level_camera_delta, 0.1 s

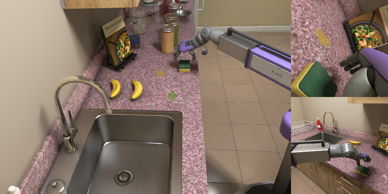R 180 763 1401, -1 91 41, -99 -7 12, 91, tips 15 -6 122, 21 100 120, 4 101 123, -12 101 120, -28 98 100. Camera 1740, -4 59 81, 100 6 0

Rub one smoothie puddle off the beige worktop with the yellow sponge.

R499518502500500500495t500505500i500498500m500498500r500497500l500499501
